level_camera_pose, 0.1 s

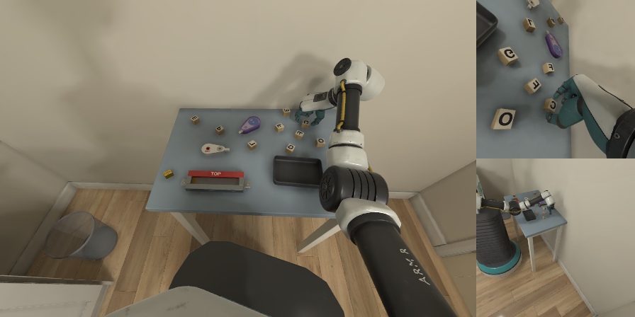R 240 495 512, 7 98 20, -93 -1 37, 22, tips 15 21 125, 15 72 125, 6 44 74, -10 40 66, -21 39 60. Base. Head 18 50. Camera 1362, -3 82 57, 100 3 0
R560624378507598520407499537022t500500500i500500500m500500500r500500500l500500500 B500500500 E500500

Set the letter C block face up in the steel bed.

R560624378507598520407499537021t501503500i500498500
